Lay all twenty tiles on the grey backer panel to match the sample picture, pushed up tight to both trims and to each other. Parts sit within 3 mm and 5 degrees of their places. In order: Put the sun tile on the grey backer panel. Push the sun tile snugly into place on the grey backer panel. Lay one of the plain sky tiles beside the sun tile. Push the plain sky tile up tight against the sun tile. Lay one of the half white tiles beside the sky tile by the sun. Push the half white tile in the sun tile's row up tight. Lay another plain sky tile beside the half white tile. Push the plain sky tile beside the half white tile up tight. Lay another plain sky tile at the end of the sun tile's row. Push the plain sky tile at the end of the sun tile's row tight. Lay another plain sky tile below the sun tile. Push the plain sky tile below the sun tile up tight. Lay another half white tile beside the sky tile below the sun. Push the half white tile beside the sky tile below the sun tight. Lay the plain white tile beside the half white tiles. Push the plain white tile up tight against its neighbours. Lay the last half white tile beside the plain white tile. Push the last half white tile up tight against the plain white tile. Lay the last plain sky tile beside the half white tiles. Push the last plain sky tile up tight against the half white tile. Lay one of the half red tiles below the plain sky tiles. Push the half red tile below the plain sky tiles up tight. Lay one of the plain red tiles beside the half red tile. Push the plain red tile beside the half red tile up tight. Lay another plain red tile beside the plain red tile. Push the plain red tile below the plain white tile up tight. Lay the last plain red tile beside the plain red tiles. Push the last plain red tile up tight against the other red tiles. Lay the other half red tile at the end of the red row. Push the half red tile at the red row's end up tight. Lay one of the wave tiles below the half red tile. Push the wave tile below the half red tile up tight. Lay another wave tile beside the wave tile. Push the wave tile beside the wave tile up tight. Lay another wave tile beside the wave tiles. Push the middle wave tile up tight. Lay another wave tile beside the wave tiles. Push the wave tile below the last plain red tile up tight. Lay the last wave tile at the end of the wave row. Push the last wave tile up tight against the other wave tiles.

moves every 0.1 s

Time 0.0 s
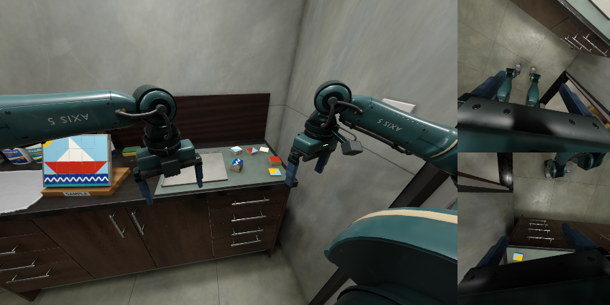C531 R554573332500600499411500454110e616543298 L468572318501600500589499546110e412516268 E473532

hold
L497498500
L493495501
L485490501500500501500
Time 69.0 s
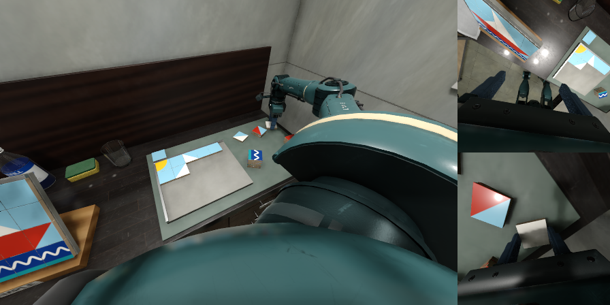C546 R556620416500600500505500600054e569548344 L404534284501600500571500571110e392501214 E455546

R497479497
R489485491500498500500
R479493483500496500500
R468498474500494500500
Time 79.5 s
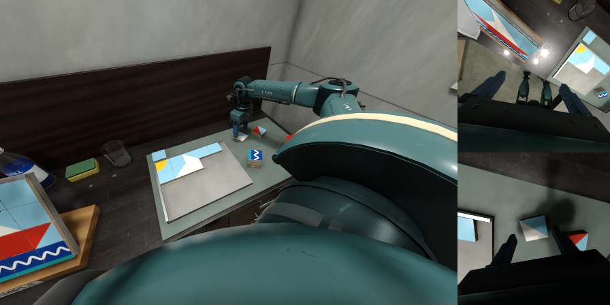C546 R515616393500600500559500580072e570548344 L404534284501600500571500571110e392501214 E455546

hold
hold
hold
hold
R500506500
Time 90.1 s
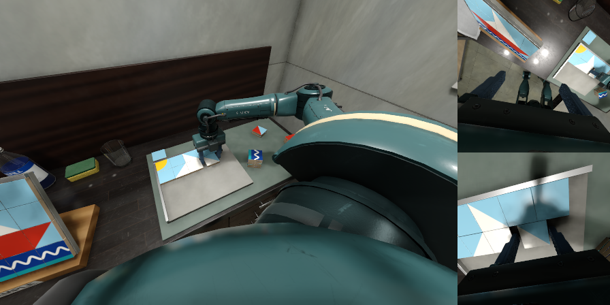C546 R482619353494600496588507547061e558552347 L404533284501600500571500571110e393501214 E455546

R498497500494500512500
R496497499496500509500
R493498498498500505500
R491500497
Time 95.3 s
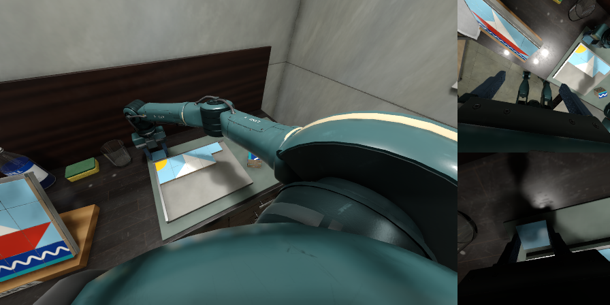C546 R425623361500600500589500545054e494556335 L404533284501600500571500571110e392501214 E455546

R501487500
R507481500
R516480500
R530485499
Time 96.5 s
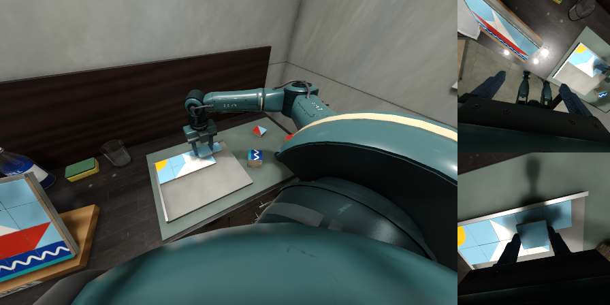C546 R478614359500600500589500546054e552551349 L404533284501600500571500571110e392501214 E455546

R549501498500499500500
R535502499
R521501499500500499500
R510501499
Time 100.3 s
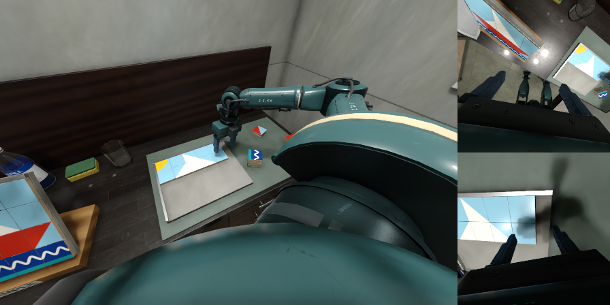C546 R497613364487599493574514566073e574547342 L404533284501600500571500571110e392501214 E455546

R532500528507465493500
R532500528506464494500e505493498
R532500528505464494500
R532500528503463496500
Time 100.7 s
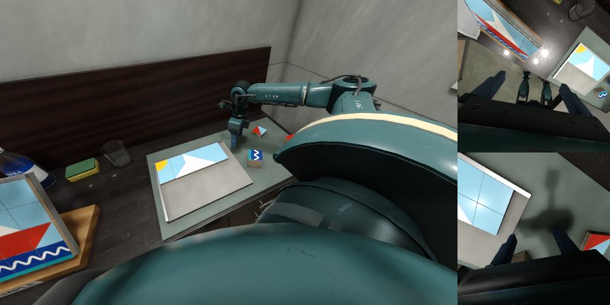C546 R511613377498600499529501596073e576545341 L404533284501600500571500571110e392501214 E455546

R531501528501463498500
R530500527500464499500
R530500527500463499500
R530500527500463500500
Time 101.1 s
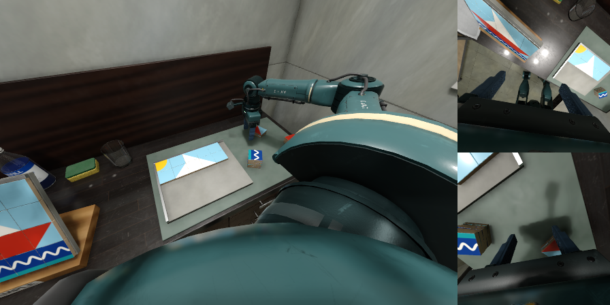C546 R523613388500600500481500598073e579544339 L404533284501600500571500571110e392501214 E455546

R530500527500464500500
R527500525500467500500
R522500520500471500500
R516500514501479500500
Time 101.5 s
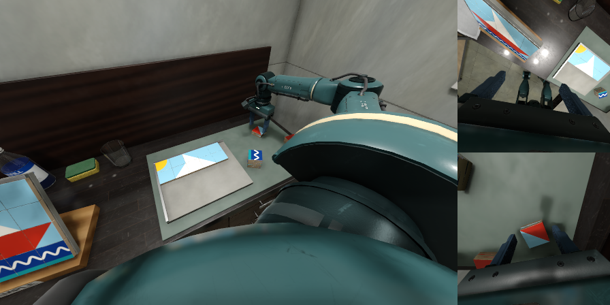C546 R536613400500600499431500572073e578544340 L404533284501600500571500571110e392501214 E455546

R510500509501488500500
R505500504500495499500
R501500501500498499500
hold
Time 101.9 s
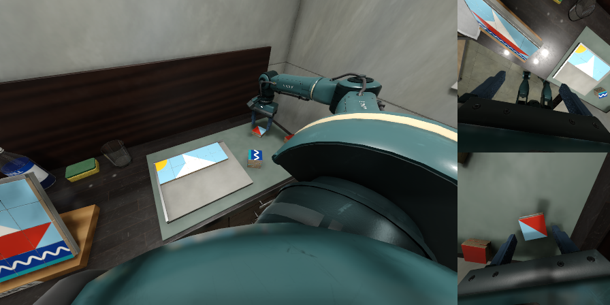C546 R539613403500600500423500564073e578545340 L404533284501600500571500571110e392501214 E455546

hold
hold
R499506500
R499511500
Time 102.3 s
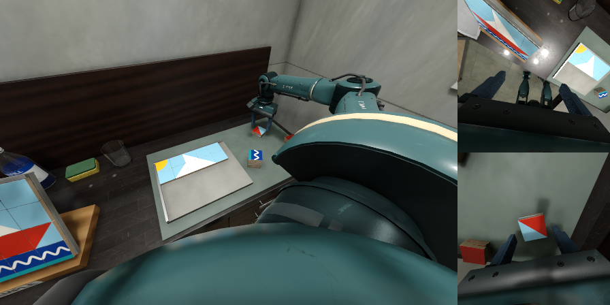C546 R539615403500600500423500564073e578545340 L404533284501600500571500571110e392501214 E455546

R500513500
R500511500
R499509500
R500508500
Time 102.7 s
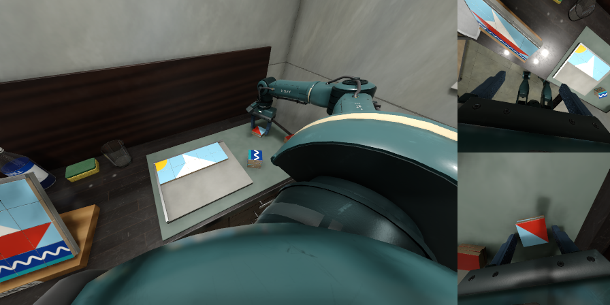C546 R539619403500600500423500564073e577546340 L404533284501600500571500571110e392501214 E455546

R500506500
R500503500
hold
hold
R500500500500500500473
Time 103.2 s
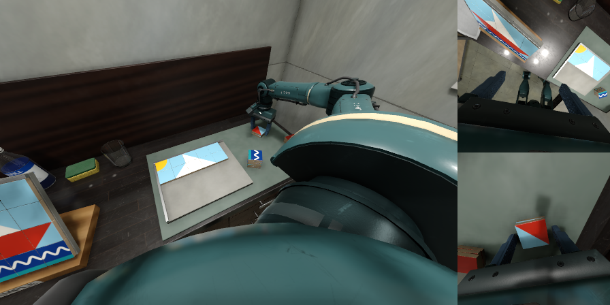C546 R539621403500600500423500564073e576547341 L404533284501600500571500571110e392501214 E455546

hold
hold
hold
hold
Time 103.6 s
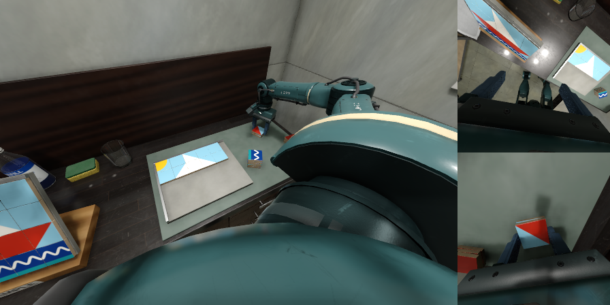C546 R539621403500600500423500564054e576547341 L404533284501600500571500571110e392501214 E455546

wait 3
R500498500
R499495499
R496492496500503500500
R490489491500507500500
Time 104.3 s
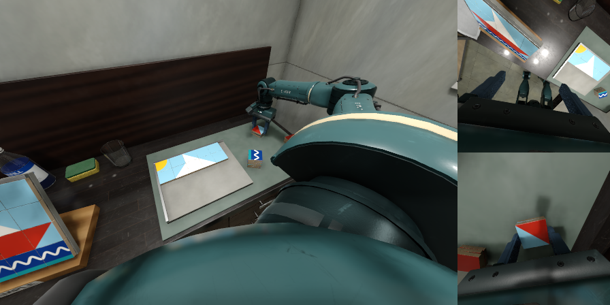C546 R538619402500600500424500565054e577546340 L404533284501600500571500571110e392501214 E455546

R480488482500513500500
R471490472500519500500
R463493465500524501500
R458496462500528501500
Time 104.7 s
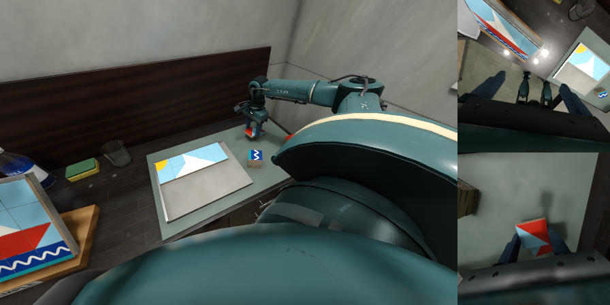C546 R526615390500600500444500583054e579545339 L404533284501600500571500571110e392501214 E455546

R457499460500529500500e494499504
R456500459500529500500
R455499459500529501500
R456500459500529501500
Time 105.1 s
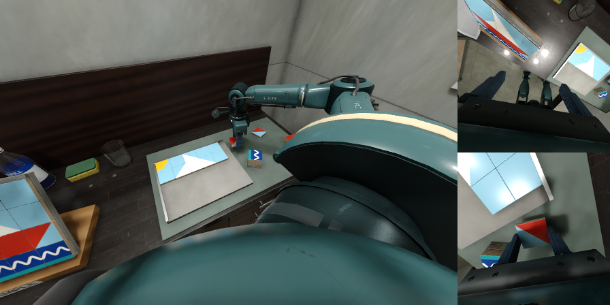C546 R507614372500600501485499599054e574546342 L404533284501600500571500571110e392501214 E455546

R457500460499529501500
R457500460499529500500
R457500460500529500500
R456500459500529501500e464510510
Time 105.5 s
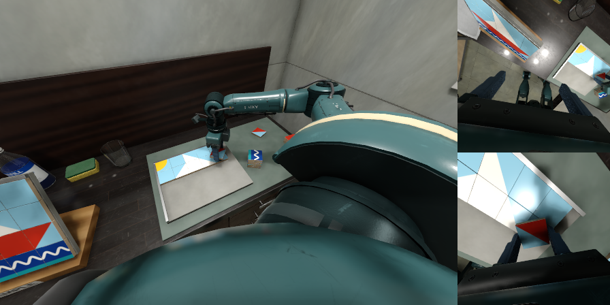C546 R488614354500600500528500596054e562550346 L404533284500600500571500571110e392501214 E455546

R457500460500529501500e461507509
R457500460500529501500e456511506
R456500459500529501500e453513503
R457500459500529501500e451512500
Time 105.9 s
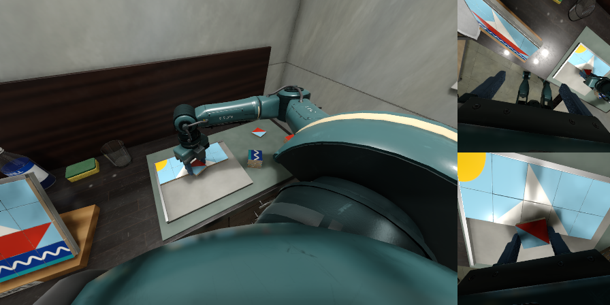C546 R471614338500600500562500579054e543555349 L404533284500600500571500571110e392501214 E455546

R462500464499526500500
R467501469499522500500
R477501478500516501500
R487500487500510501500
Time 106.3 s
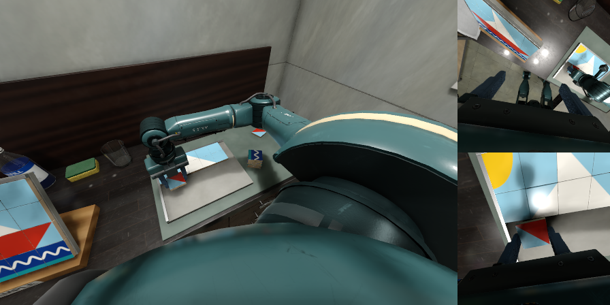C546 R455615322500600500587500549054e526559347 L404534284501600500571500571110e393501214 E455546

R494500494
R499500499500501500500
R500500500
hold
hold
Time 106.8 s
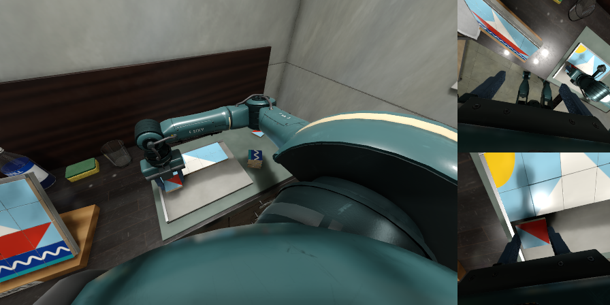C546 R453615320500600500589500546054e524560347 L404533284501600500571500571110e392501214 E455546

R501504499
R501509499
R500511500
R499510501
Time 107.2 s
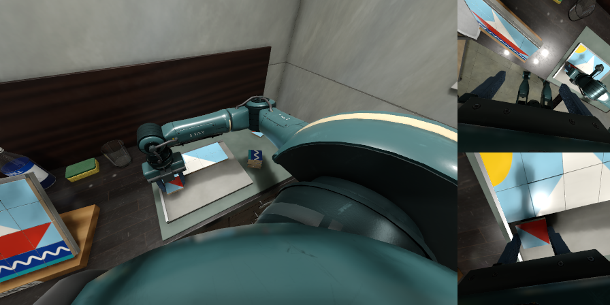C546 R453618320500600500589500546054e524561346 L404533284501600500571500571110e392501214 E455546

R499507502
R499504502
R499503502
R499502502500500500510
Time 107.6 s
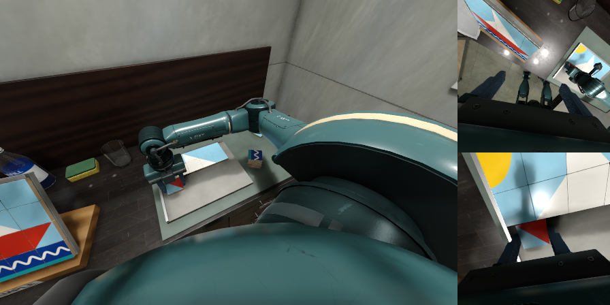C546 R453620321500600500589500546054e524562346 L404533284501600500571500571110e392501214 E455546

R499501502501501500507
hold
R500500500500500500500
R500499500499500501500
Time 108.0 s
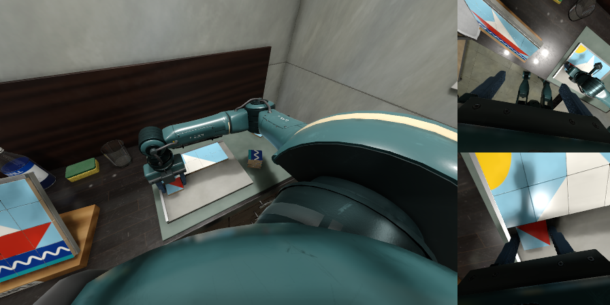C546 R453620321500600500589500545061e523562346 L404533284501600500571500571110e392501214 E455546

R500497501497500506500
R499494502494499511500
R498494501494499512500
R495497499496500509500
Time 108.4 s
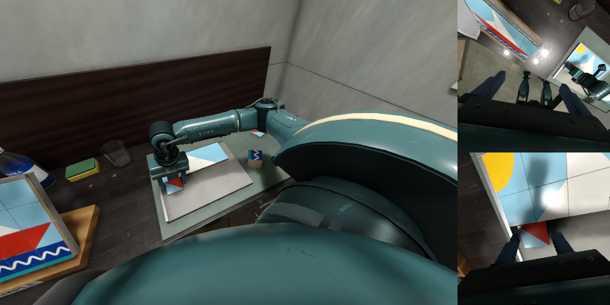C546 R452619322489599494588513545061e531562347 L404533284501600500571500571110e392501214 E455546

R492499497498500505500
R490499496499500502500
R492500497
R494500498
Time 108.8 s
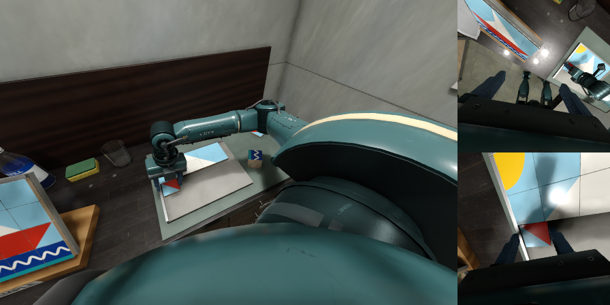C546 R449618320482598491587520545061e530563347 L404533284501600500571500571110e392501214 E455546

hold
hold
hold
R501496501
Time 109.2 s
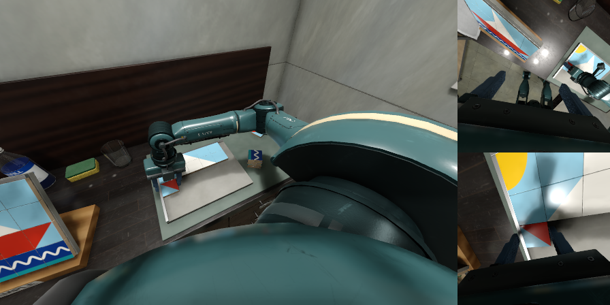C546 R448618320482598491587520545062e530563346 L404533284501600500571500571110e392501214 E455546

R503492502500500500511
R504491502
R506493503501500499500
R515491508502501496500
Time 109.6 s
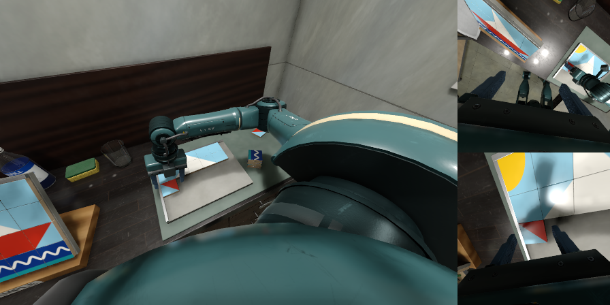C546 R450615321483598492587519545073e531562347 L404533284501600500571500571110e392501214 E455546

R526488513502501494500
R539487519503500493500
R549488524504500492500
R554491526504500492500
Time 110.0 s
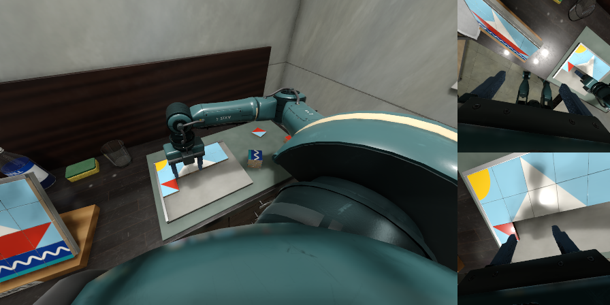C546 R469609331494600498589506545073e543556349 L404533284501600500571500571110e392501214 E455546

R555494527503500493500
R554497526502501495500
R554500526
R554501526
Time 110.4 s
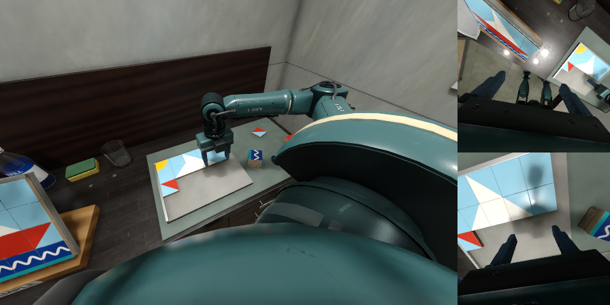C546 R493608343499600500590501544073e565550345 L404533284501600500571500571110e392501214 E455546

R554500526
R553500526500500499500
R554500526
R555500526
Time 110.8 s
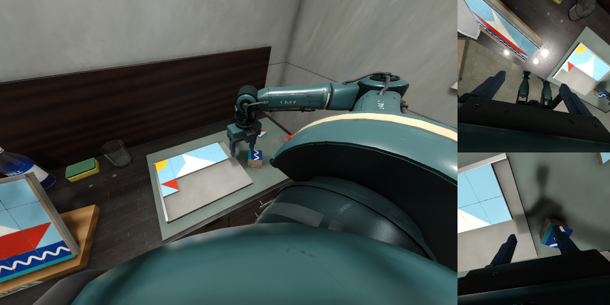C546 R514608353500600500590500544073e586541335 L404533284501600500571500571110e392501214 E455546

R553500526
R554500526500501499500
R554500526e521488477
R554501526e517492479
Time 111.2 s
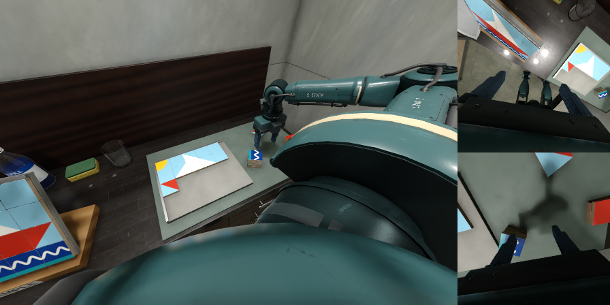C546 R541608366500600500590500543073e597534324 L404533284501600500571500571110e392501214 E455546

R552502526500500500500e513494483
R553503525
R551504525500500500500
R549505523
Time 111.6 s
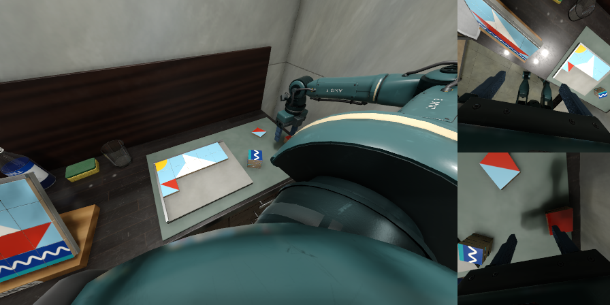C546 R564609378499600500590501543073e602531318 L404533284501600500571500571110e392501214 E455546

R542505520500501500500
R529503513
R517502508
R507501504
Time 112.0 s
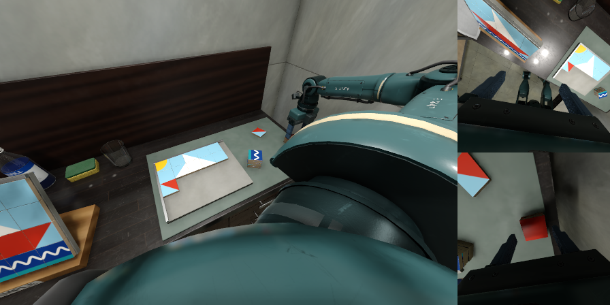C546 R574611383499600500591501542073e602531317 L404533284501600500571500571110e392501214 E455546

hold
hold
hold
hold
R500506500
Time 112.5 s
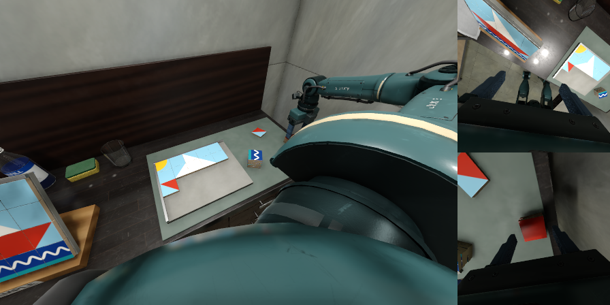C546 R575611383500600500591500542073e602531318 L404533284501600500571500571110e392501214 E455546

R500511499500501500500
R500512499
R499511500
R499510500
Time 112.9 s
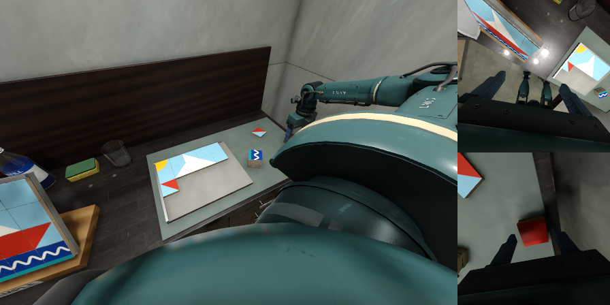C546 R575616383500600500591500541073e601532319 L404533284501600500571500571110e392501214 E455546

R500508500
R500505500
R500503500
hold
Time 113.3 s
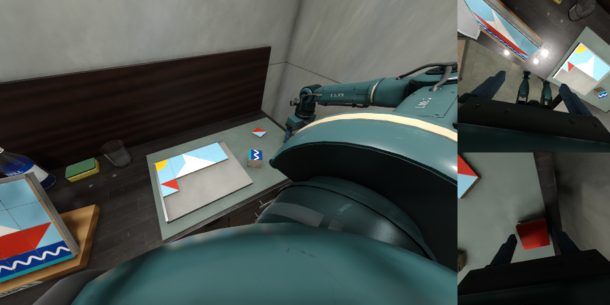C546 R575618383500600500591500541073e600532320 L404533284501600500571500571110e392501214 E455546

hold
R500500500500500500473
hold
hold
hold
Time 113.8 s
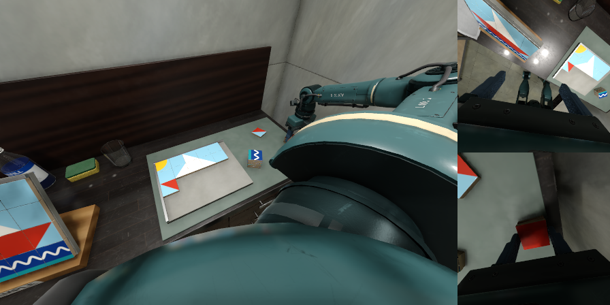C546 R575618383500600500591500541058e600532320 L404533284501600500571500571110e392501214 E455546

hold
hold
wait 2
R500496500
R499492499
